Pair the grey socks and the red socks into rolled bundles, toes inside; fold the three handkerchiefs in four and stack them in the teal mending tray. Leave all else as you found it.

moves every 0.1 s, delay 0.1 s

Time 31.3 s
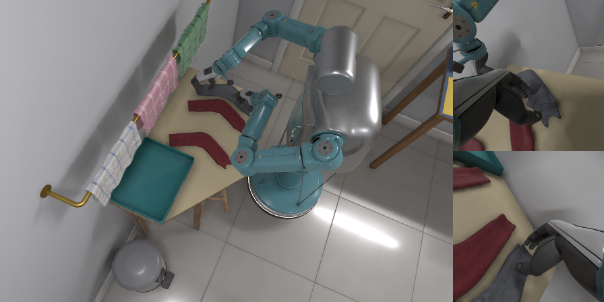C566 R507844476498600500400498495044t515517624i521576625m504576625e583793533 L556844456499600502565502424044t515483624i521424625m504423625e548803368

R495493485 L493493486
R494496483 L492496485
R493498482 L492498484
R493501481 L491500483
R493502481 L491502482
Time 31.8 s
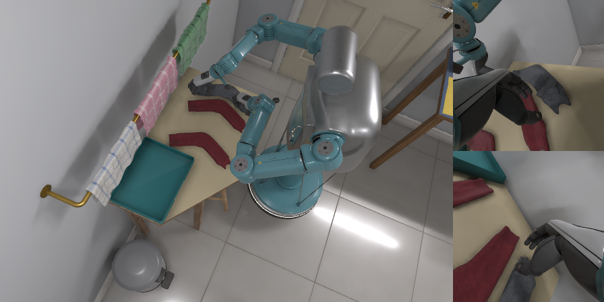C566 R504841468498600500400498495044t515517624i521576625m504576625e577793527 L552841448499600502565502424044t515483624i521424625m504423625e547801360

R494505482 L491505483
R494507484 L493507485
R495510486 L494510487e502498485
R496511488 L494511489
R497512491 L495512492
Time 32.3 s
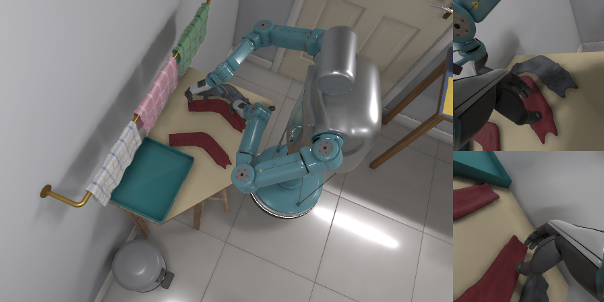C566 R500845459498600500400498495044t515517624i521576625m504576625e572795519 L548845440499600501565502424044t515483624i521424625m504423625e548800350

R498512493 L497512494
R499512496 L499513496
R499511498 L499512497
R499507499 L499507499
hold
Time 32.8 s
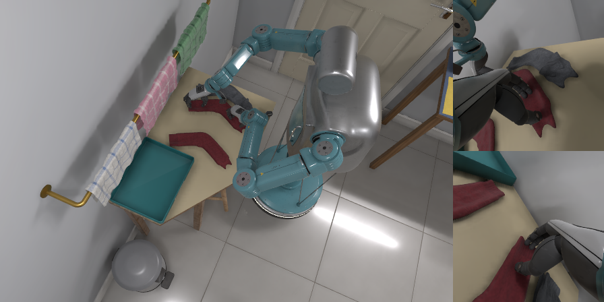C566 R499851457498600500400498495044t515517624i521576625m504576625e571798515 L547851438499600501565502424044t515483624i521424625m504423625e550802346

hold
Rt500501500
Rt500502500i500499500m500499500 Lt500499500i500501500
Rt500506500i500495500m500495500 L500501500t500494500i500505500m500504500
R500502500
R501502501t500505500i500495500m500495500 L499501501i500505500m500504500
R502502501t500505500i500495500m500495500 Lt500495500i500505500m500504500
R502502501t500505500i500495500m500495500 L498501502i500505500m500504500
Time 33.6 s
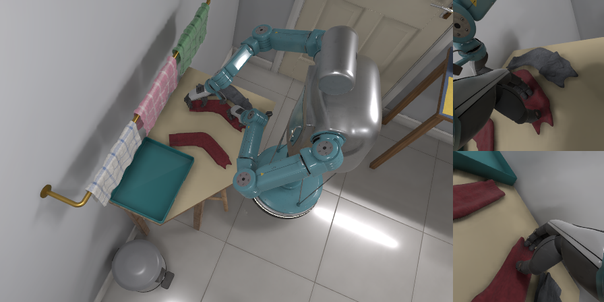C566 R500851456498600500400498494036t515521625i521571625m504571625e572798515 L547851438499600501565502424036t515479624i521428625m504427625e550803346

R502502501t500505500i500495500m500495500 L498502502t500496500i500506500m500504500
R502502501t500506500i500494500m500495500 L498502502t500495500i500506500m500504500
R503502501t500506500i500494500m500495500 L498501502i500506500m500504500
Rt500506500i500494500m500495500 L497502502t500494500i500506500m500504501
R502502500t500507500i500494500m500495500 L497502502t500494500i500506500m500504501
